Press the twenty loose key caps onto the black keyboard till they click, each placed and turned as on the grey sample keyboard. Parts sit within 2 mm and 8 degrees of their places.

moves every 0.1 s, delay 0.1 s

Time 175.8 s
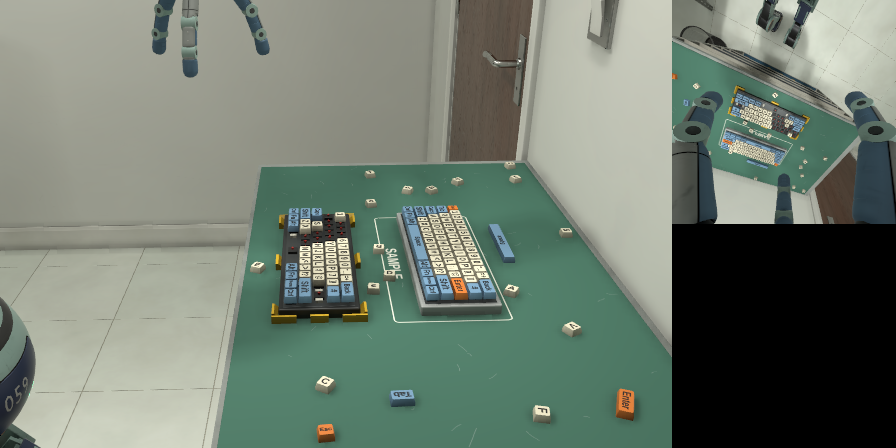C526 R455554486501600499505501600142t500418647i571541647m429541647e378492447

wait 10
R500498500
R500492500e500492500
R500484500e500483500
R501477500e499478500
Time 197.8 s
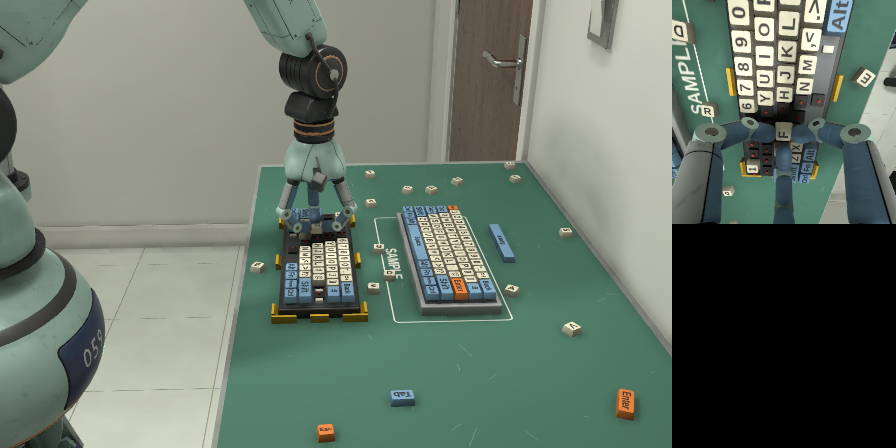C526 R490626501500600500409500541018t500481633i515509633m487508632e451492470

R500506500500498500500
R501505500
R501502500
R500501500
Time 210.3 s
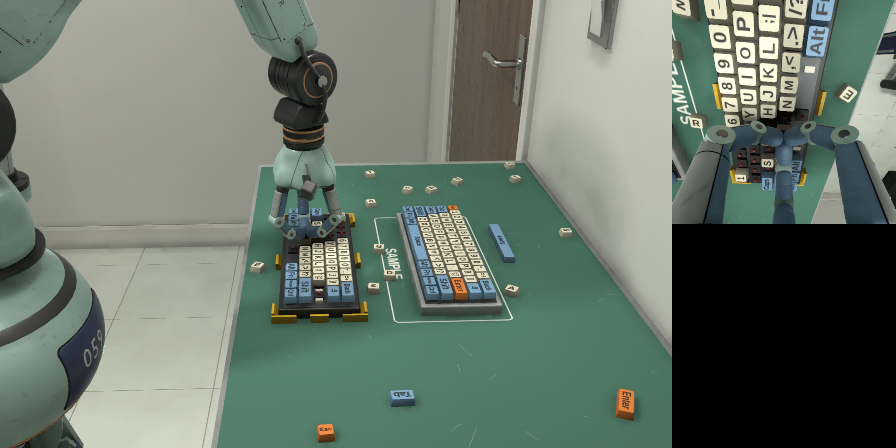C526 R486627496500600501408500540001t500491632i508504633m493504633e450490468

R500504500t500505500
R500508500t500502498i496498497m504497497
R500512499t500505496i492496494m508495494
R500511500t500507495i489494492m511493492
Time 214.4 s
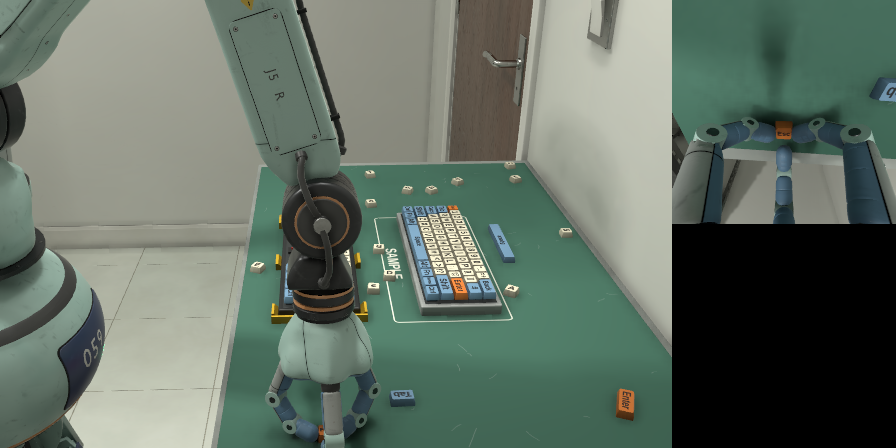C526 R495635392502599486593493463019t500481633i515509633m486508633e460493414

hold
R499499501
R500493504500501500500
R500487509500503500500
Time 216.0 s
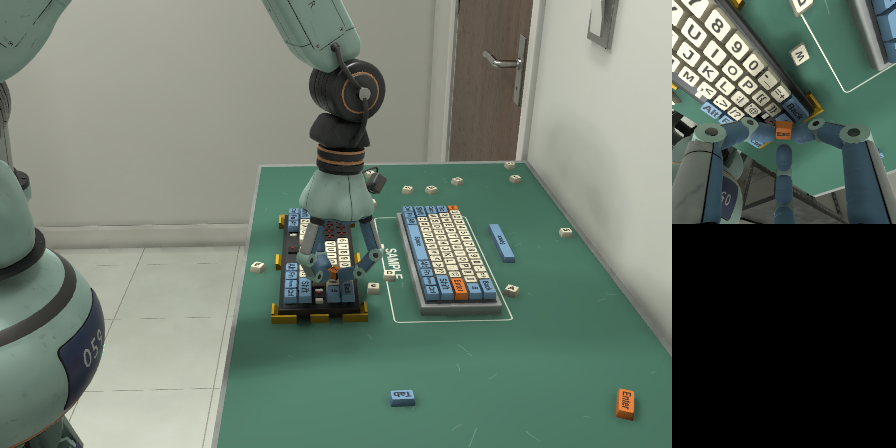C526 R496622459491599488535492407018t500481633i514509633m487508632e455488449

R501500562501522500500
R501501563501522500500
R502501563501523500500
R501502563501523500500
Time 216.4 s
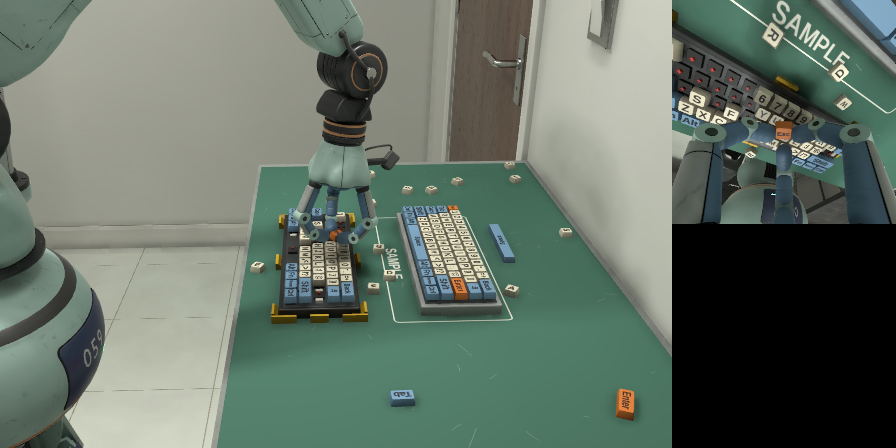C526 R496622487488599492502492400018t500481633i514509633m487508632e455492462

R501503562501522500500
R501504561501522500500
R501507552501519500500
R501508538501514500500
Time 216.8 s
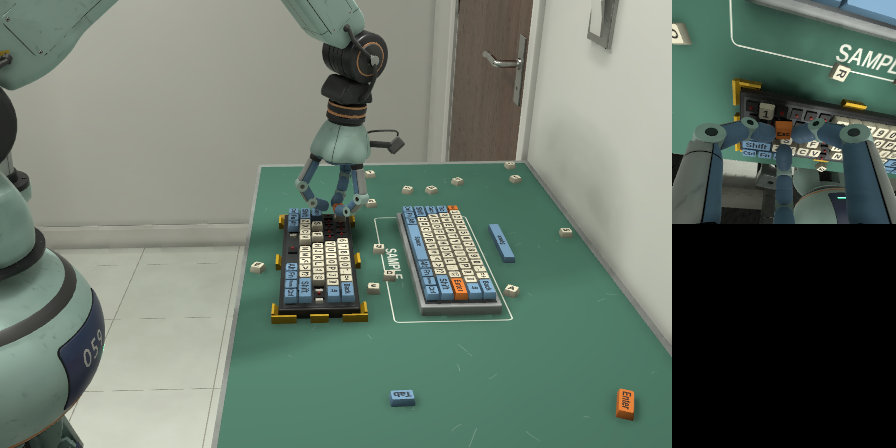C526 R497624514487599496469492405018t500481633i514509633m487508632e456500475

R500506519501508500500
R500502506
hold
hold
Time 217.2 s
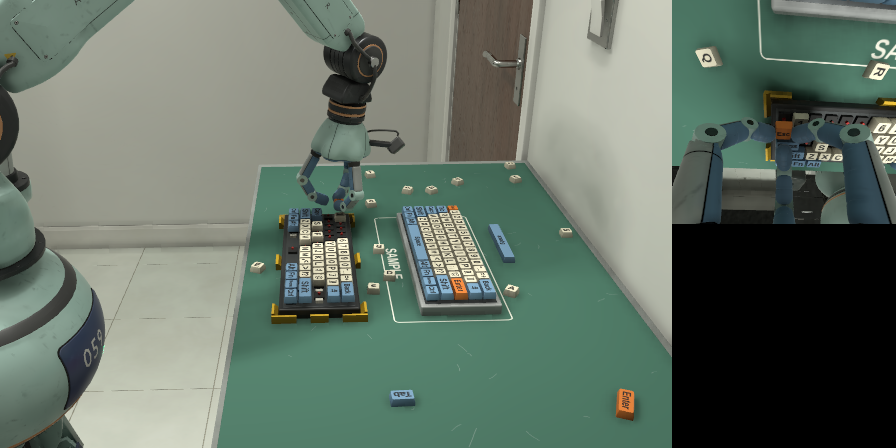C526 R497625521486599498459493409018t500481633i514509633m487508632e457505480

R501502499
R501503499
R501503499
R500503500
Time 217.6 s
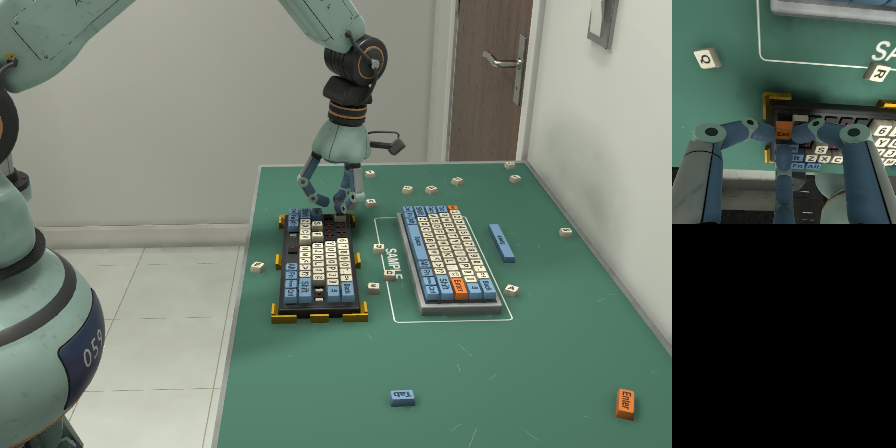C526 R497626521486599499460493409018t500481633i514509633m487508632e457505480

R500503500
R500502500
hold
R500501500
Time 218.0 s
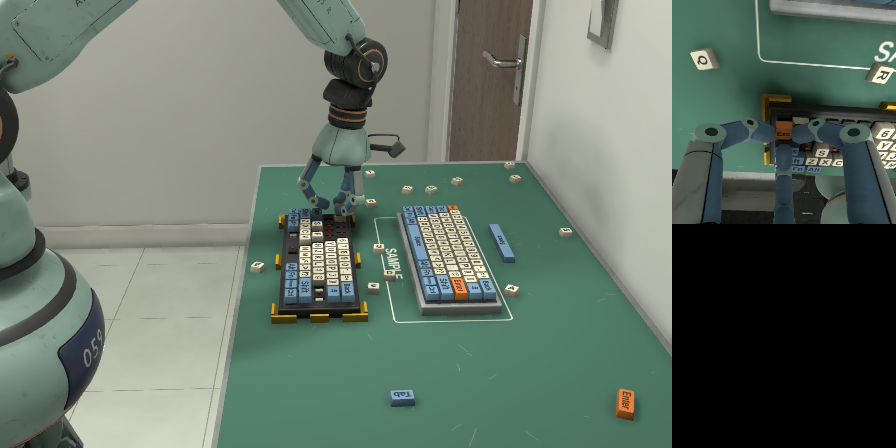C526 R497627521486599499460493409018t500481633i514509633m487508632e457506481

hold
hold
Rt500501500i499498499
Rt500501500i500499500
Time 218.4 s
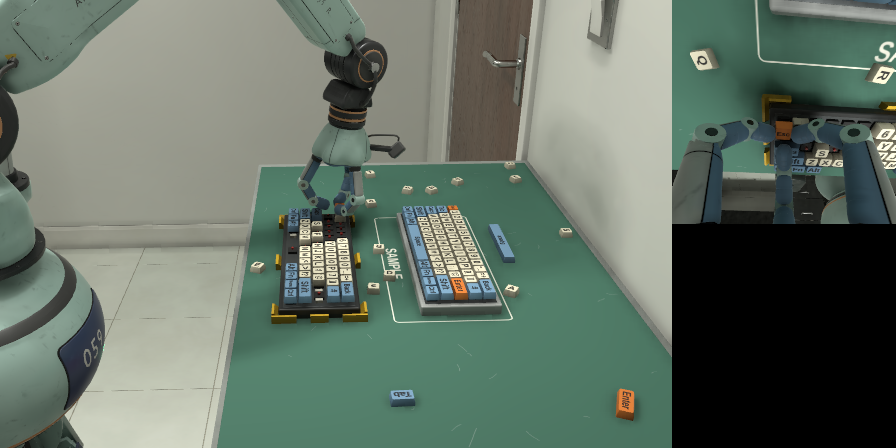C526 R497627521486599499460493409017t500481633i514509633m487508632e457506481

Rt500499500i501501500m499501500
Rt500497500i503501500m498501500
hold
Rt500499500i502501500
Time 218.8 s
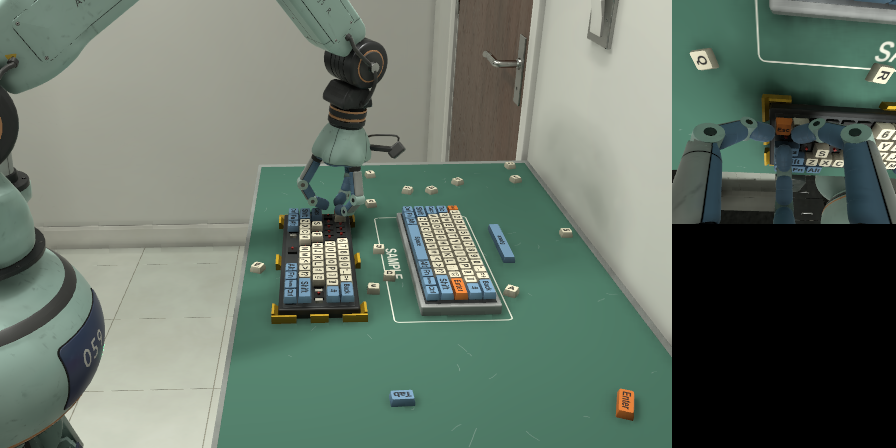C526 R497627521486599498460493409020t500479633i515509632m486508632e457506481

Rt500501500
R500497500
R500495500i501501501
Rm498501500
Ri501500500
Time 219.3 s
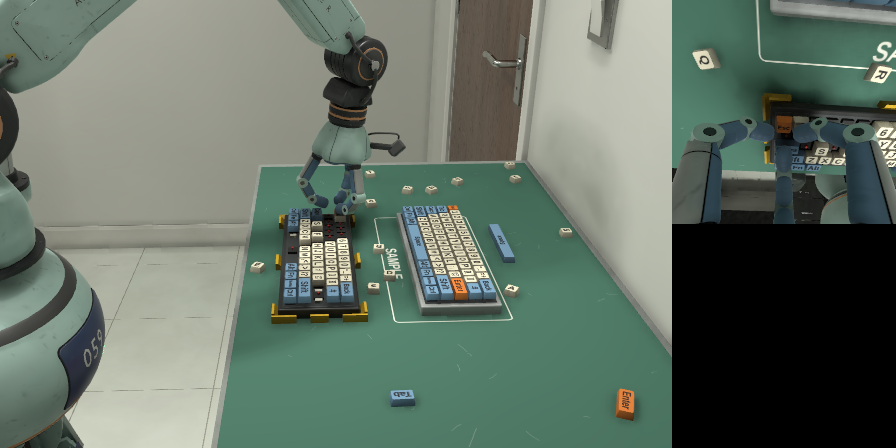C526 R497626521486599499460493409022t500480633i517510633m486509632e457506480

Rm498501501
hold
Rt500506500i496497500m504498501
R501500500500500498500m504497500
R503500500500499496500t500505500i496497500m505497500
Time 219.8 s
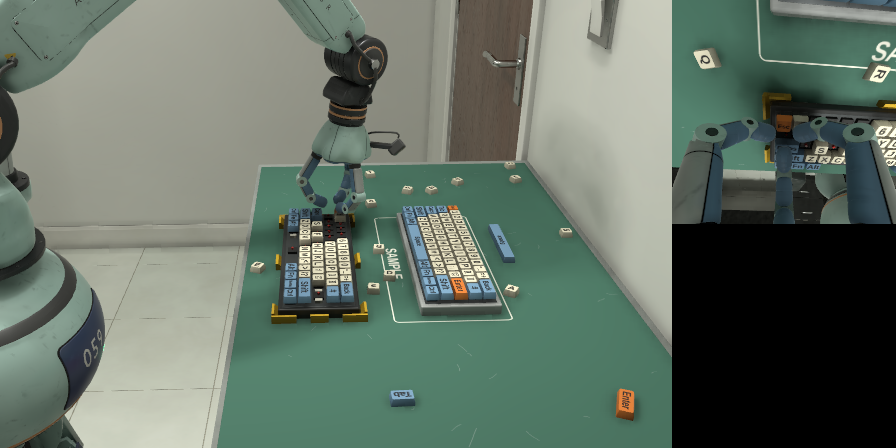C526 R497626521487599499460493409019t500483633i516509633m485509633e457505480

R503501501501499495500t500505500i495497500m505497500
R503501501501499494500t500504500i495498500m505497500
R503501501501499494500t500505500i495498500m505497500
R503501501501500495500t500505500i495497500m505497500
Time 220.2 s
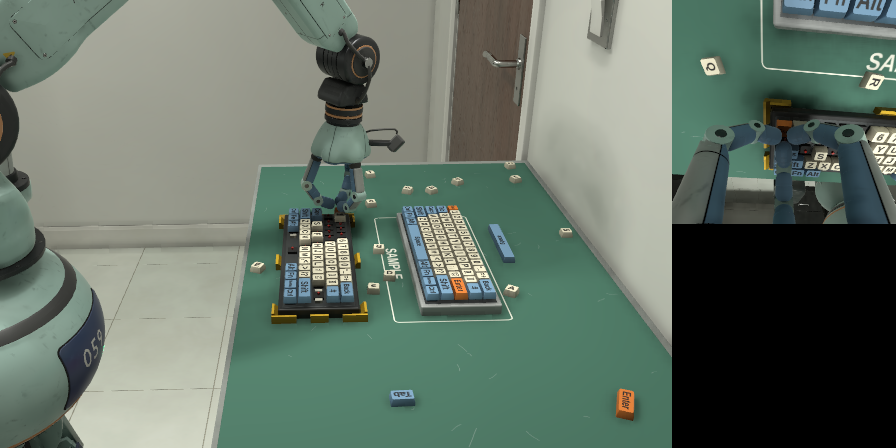C526 R499627521495600499461497408006t500489633i510506633m491505633e455504480

R503501501500500496500t500505500i495497500m505497500
R501501500500500497500t500505499i495497499m504498499
R501502500t500503498i496498497m504498497
R500504500t500504497i496497496m505497496
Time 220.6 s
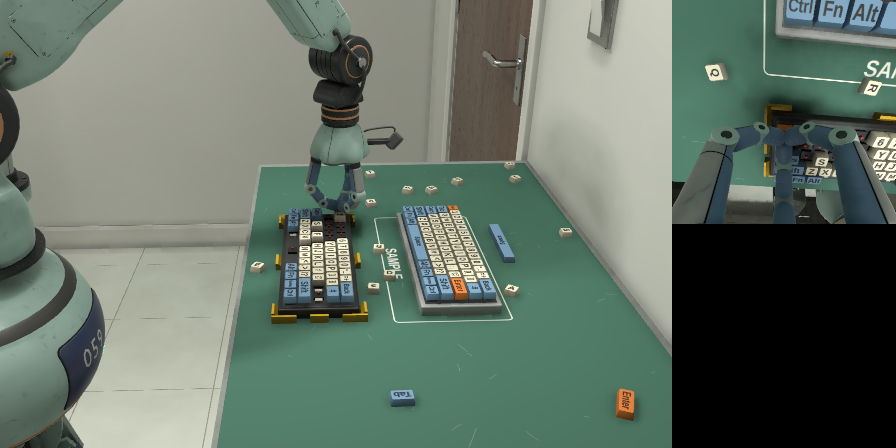C526 R500627522500600500461500408000t500492634i507504634m494504634e454503480

R500508500
R500511500t500506496i493496495m508495494
R501511499t500509495i490494493m511493492
Ri490494493
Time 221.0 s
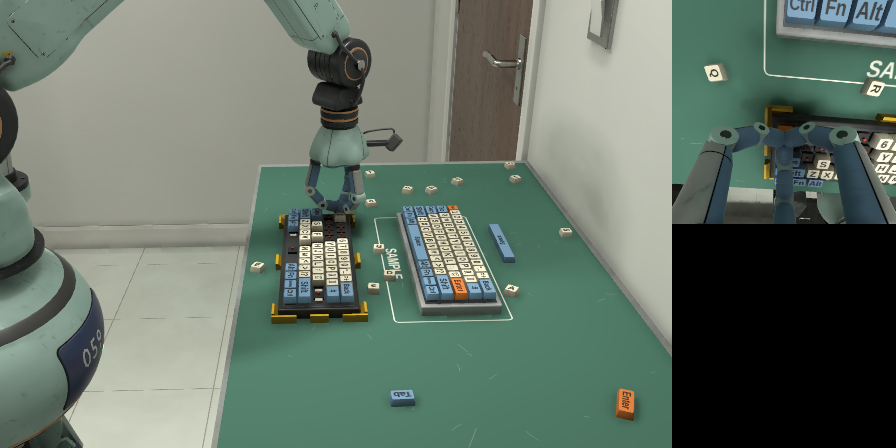C526 R500628522501600500461501408000t500493632i506504632m494505632e455503481

hold
hold
R499499497499497501500t500506496i493496495m509494494
R497489495499492502500t500496499i502501498m499499498
R494485491499483504500t500485501i513507500m487506499
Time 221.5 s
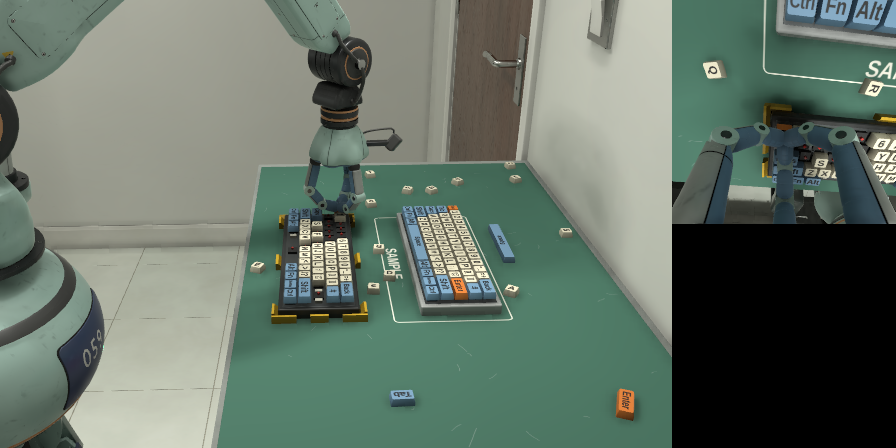C526 R499627521499600500464499407000t500493633i506503632m494505633e454503481

R489488485498473506500t500482501i516509501m483509500
R485494481497463507500t500486501
R482496478495456508500
R481497477493454508500i503502500
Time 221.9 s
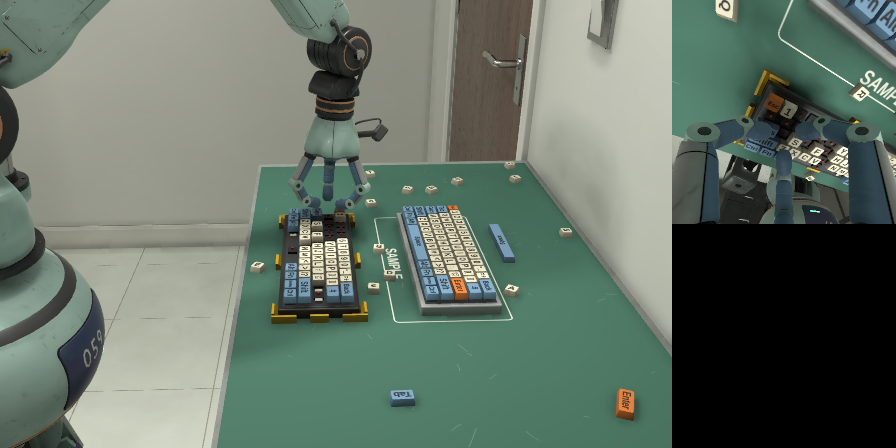C526 R494623514492599494509495401032t500475633i521512633m479512632e453499478

R480498476492453507500
R479500476490453505500
R479501476489453503500
R479501476489453501500
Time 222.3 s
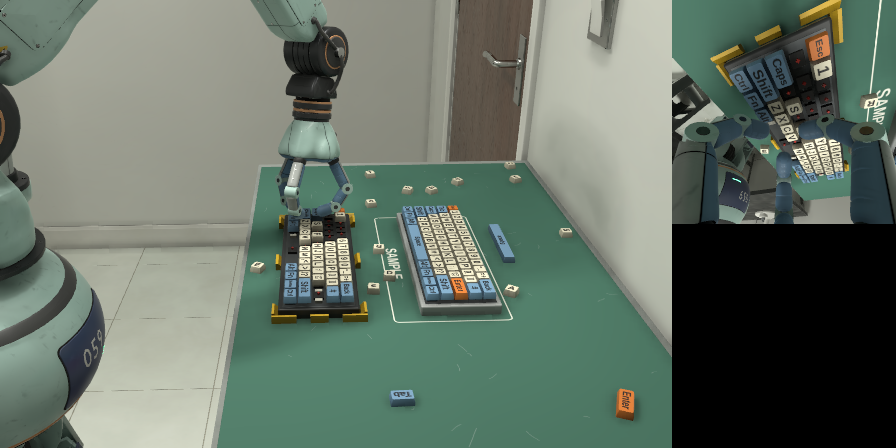C526 R484622502496596472579486440036t500474633i523513633m477513633e448495479

R478502475489453499500
R478503475489454497500
R480504476490456496500
R482505478492459495500
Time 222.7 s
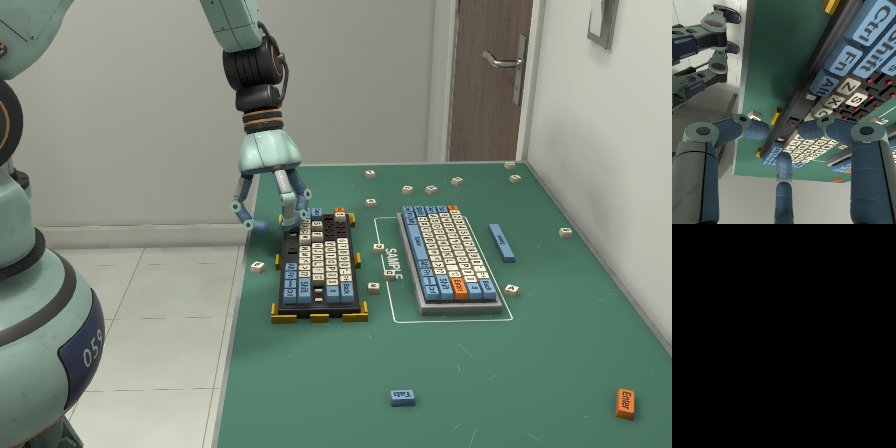C526 R476623492520591464598479499036t500474633i523513633m477513633e441491480

R484506481494465495500
R488507485495474496500
R493507490497482497500
R497505496499491498500
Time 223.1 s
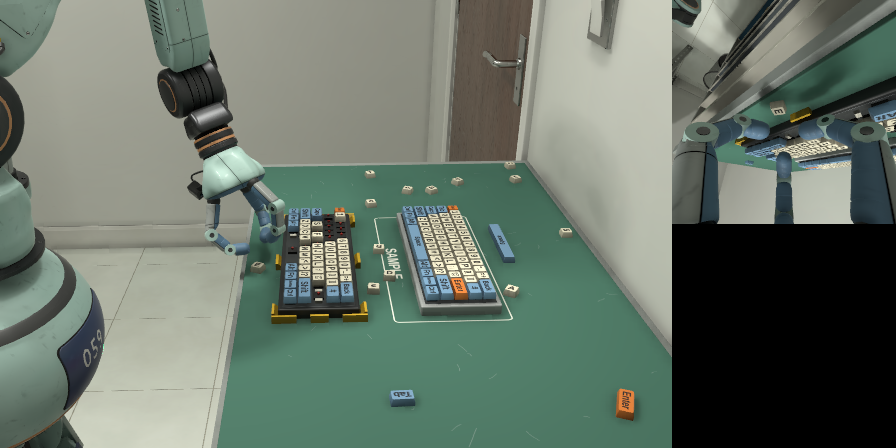C526 R470626484542586471584475548036t500474633i523513633m477513633e435488482

R499502499
hold
R500500500500500500500
hold
R501502500501500501500t500507500i496498500m505497500
R502511498504502506500m509495500
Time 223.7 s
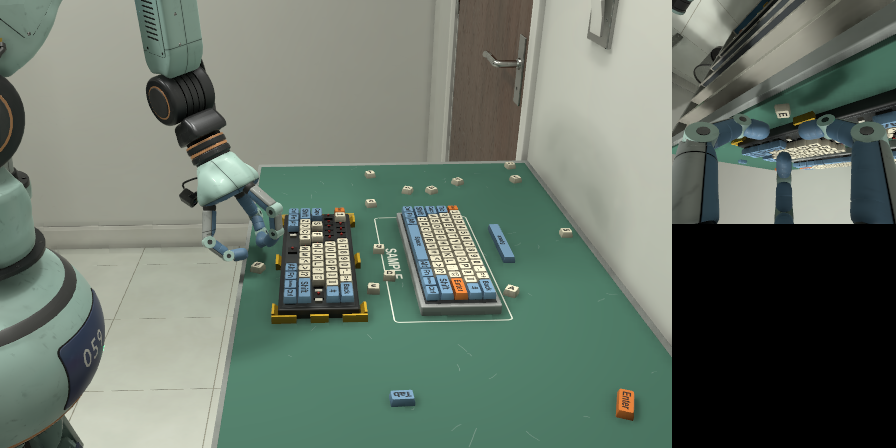C526 R470626484544586472583474550036t500474633i523513633m477513633e434488482

R503519496506504510500i496498500m504498500
R503517496505503507500t500503500i496497500m505497500
R502511498t500503500i496497500
R500506499t500501500i498499500m501500500
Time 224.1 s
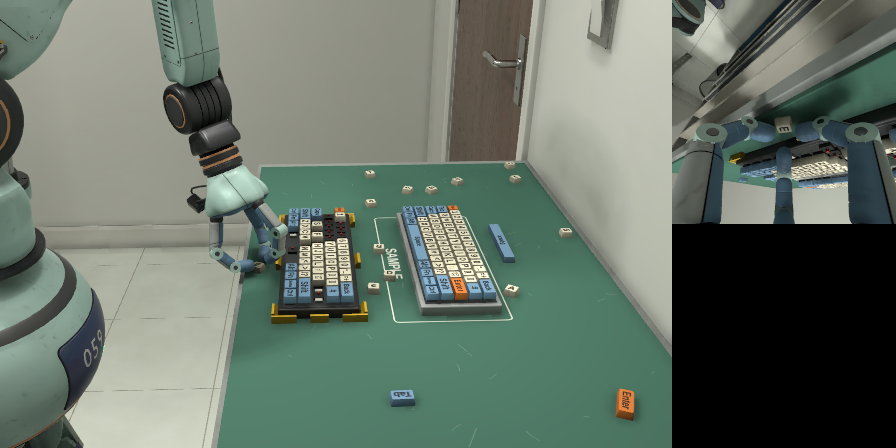C526 R471633483534591477587479545023t500481633i518510633m483510633e440491481

Rt500500499i498499499m502499499
hold
R500500500
hold
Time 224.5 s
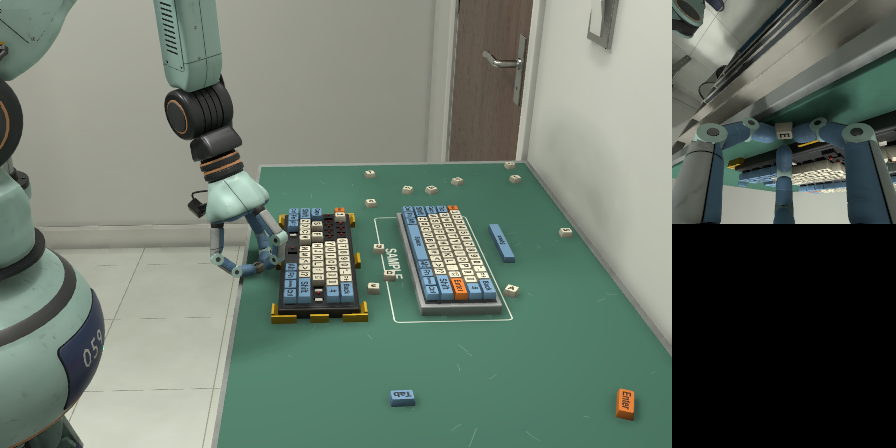C526 R470634483534591477587479545019t500482632i516509632m486508632e441492481

Rt500501500
R500499500
R501493501
R502486502500502500500
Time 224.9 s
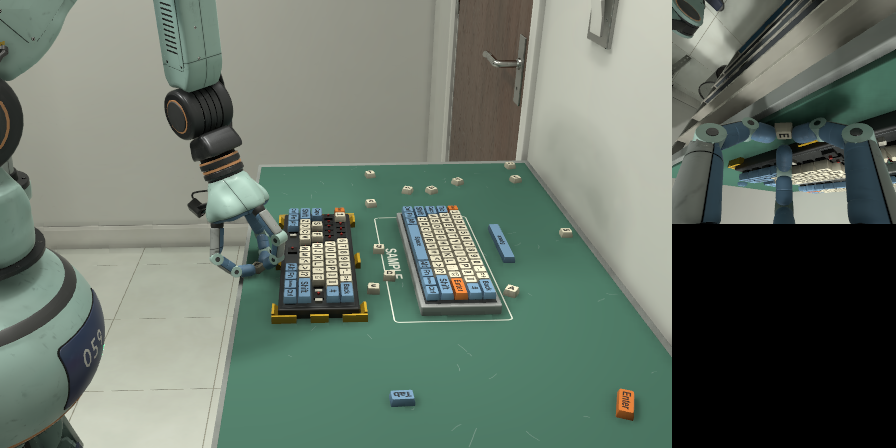C526 R470634483534591477587479545019t500482633i516509632m487508632e441492481

R506481505500508500500
R513480510500515501500
R523481518500526501500
R532484526500536500500
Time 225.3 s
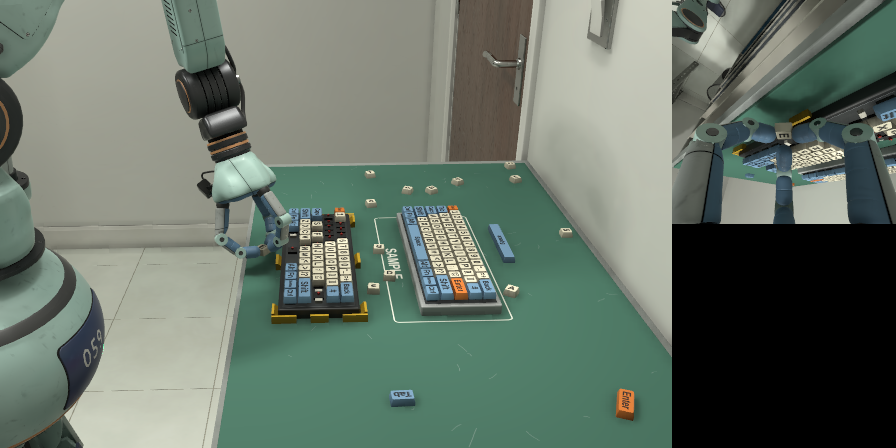C526 R474626485531591473592479534019t500482633i516509632m487508632e438487477

R538490532500543500500
R539497533500545501500
R534505528500539501500
R526511520500529500500
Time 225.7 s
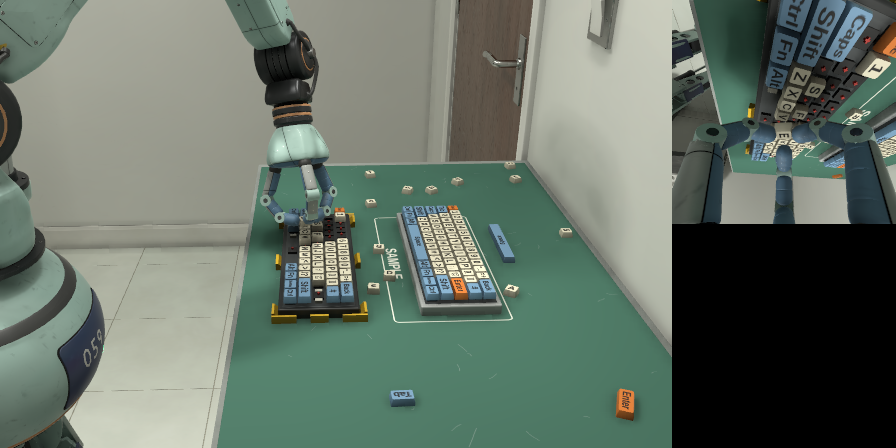C526 R489621497509591460595480475018t500482633i516509632m487508632e447497482

R514508511501516499500
hold
hold
hold
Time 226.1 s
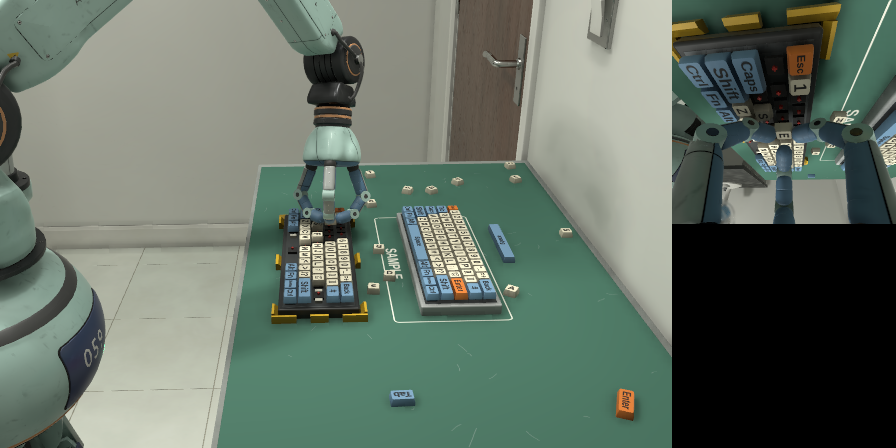C526 R496625503498591459584480450018t500482633i516509632m487508632e454506485

R500502500500499500500
R499504499500498500500
R499504499
R499503500
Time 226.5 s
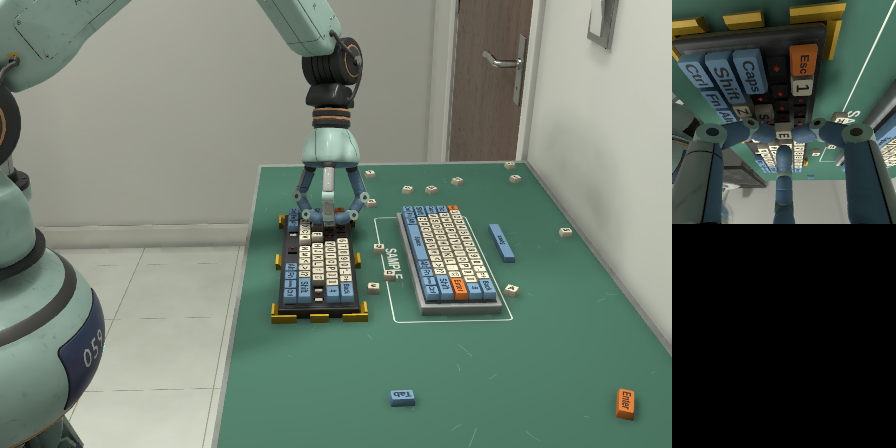C526 R495625502498591459585480451018t500482633i516509632m487508632e454506485

R500502500
R500502500
hold
hold
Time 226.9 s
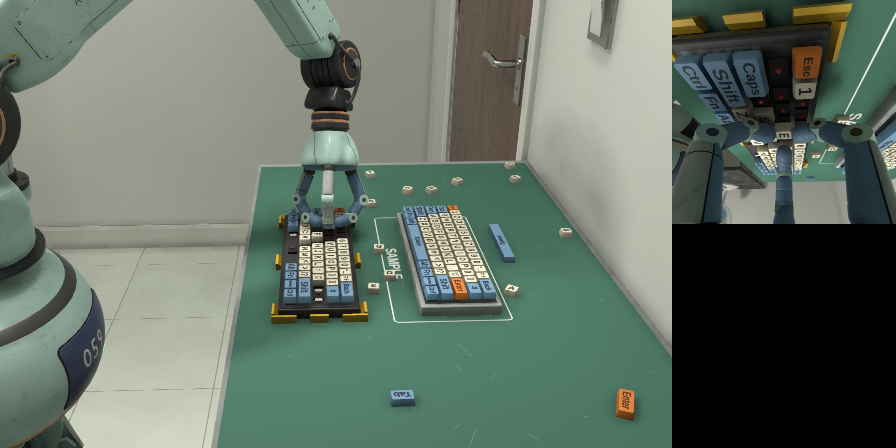C526 R495626502499591460585480451018t500482633i516509632m487508632e454506485

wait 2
Rt500501500i499500500
Rt500498500i502501500m498501500
hold
Rm497502500
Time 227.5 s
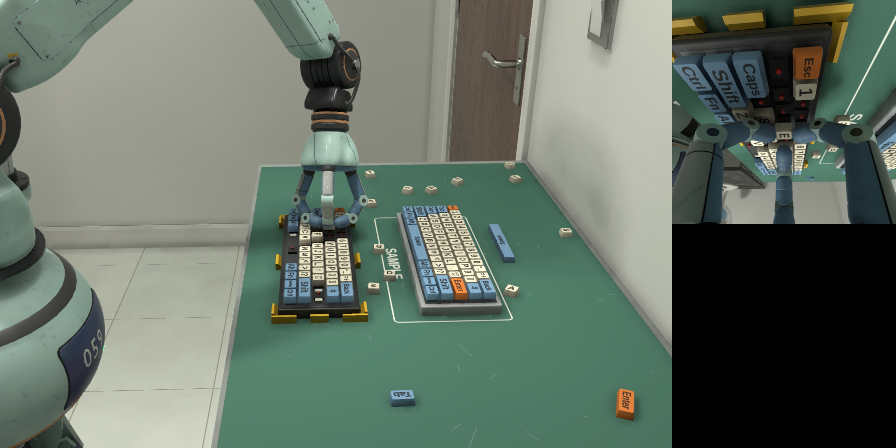C526 R495626502499591460585480451019t500482633i516510632m486508632e454506485

hold
R500499500
R500497500
R500496500m499500501
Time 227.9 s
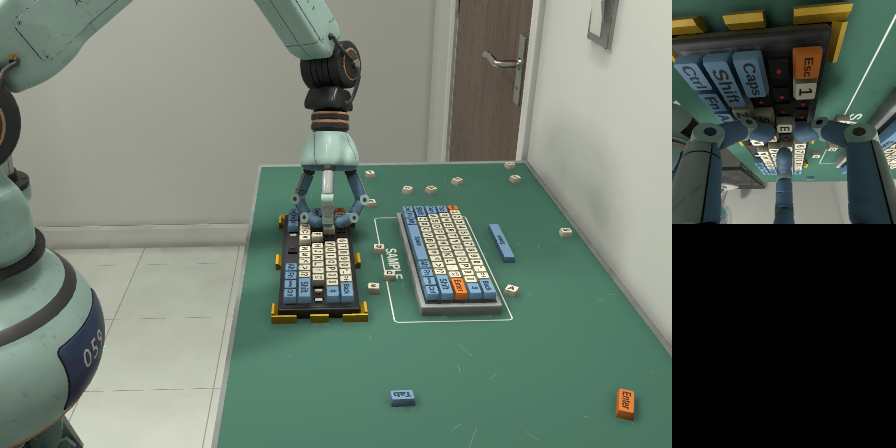C526 R495626502499591460585480451024t500480633i517510632m484510632e454506485

hold
hold
hold
R500500501506500500500t500505500i496497500m505497500
R500501501512500499500
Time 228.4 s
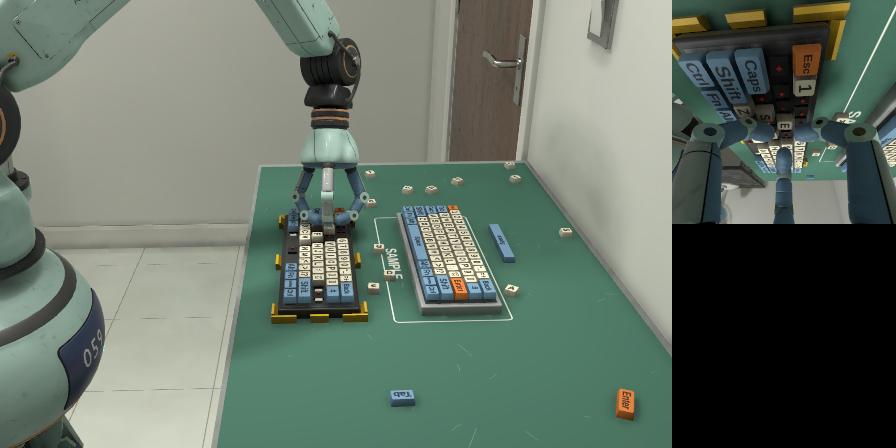C526 R495625502499591460585480451024t500480633i518510632m483510633e454506485

R501501501516500499500t500505500i496497500m505497500
R501501502518500500500t500504500i496498500m505497500
R500502502517500500500t500504500i496498500m505497500
R500502501516500499500t500504500i496498500m505497500
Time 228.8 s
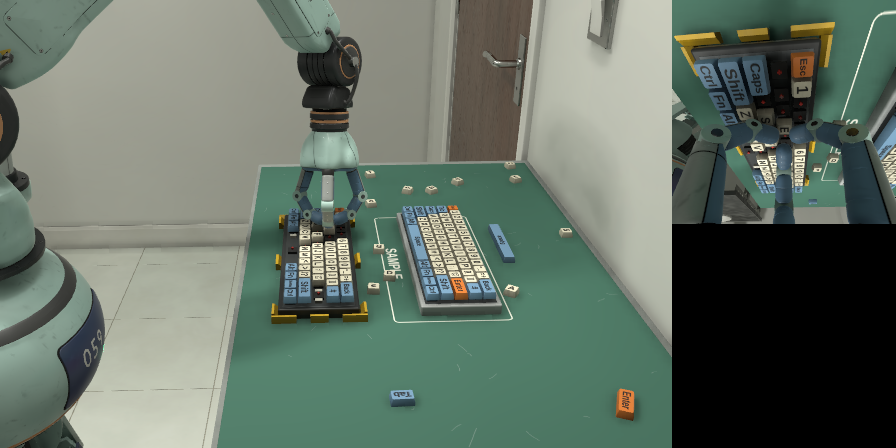C526 R495626504499598481585490448012t500486633i513507633m488507633e453499478

R500501501512500499500t500504500i496498500m505497499
R500501501508500500500t500505500i496498500m505497499
R500502500t500505500i496498500
R500504500t500505500i495497500
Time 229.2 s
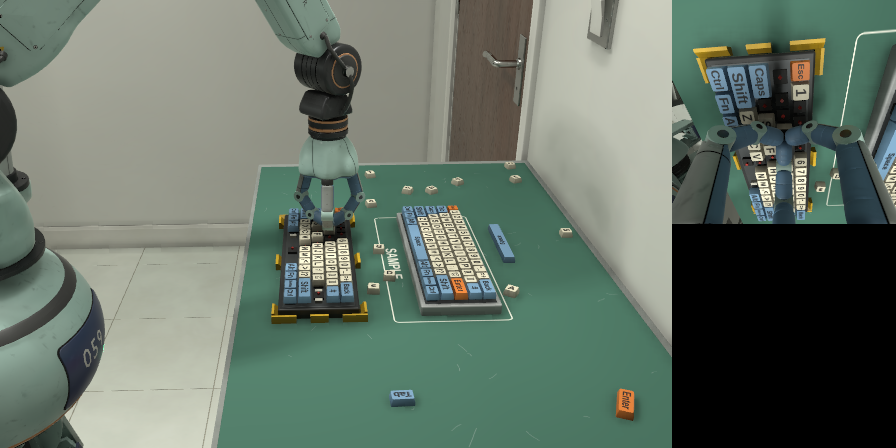C526 R495627505500600499585499447001t500491633i509505633m494504633e453496472

R500508500t500502499i498499499
R500511500t500504497i495497496m506496496
R500511500t500507495i492495493m509494493
Rt500508495i490494493m511493492
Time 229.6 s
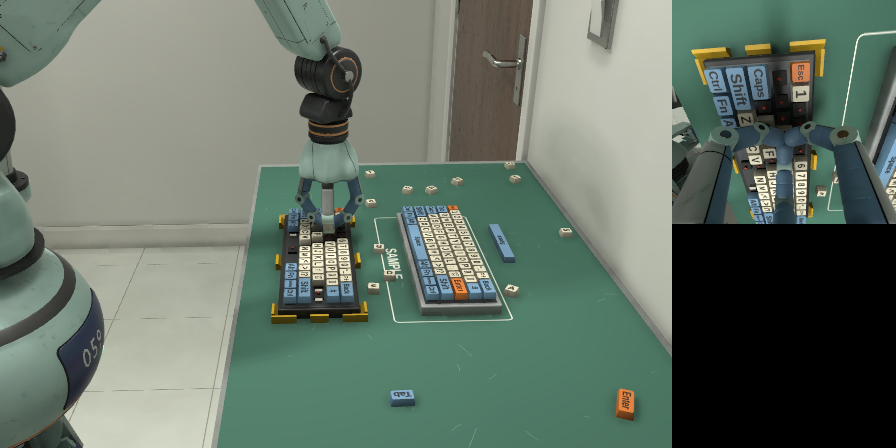C526 R495628505500600500585500447000t500492633i508504633m494504633e454496473

hold
hold
R503498499500498500500m509494494
R508488496500495501500t500501499i495497497m503497497
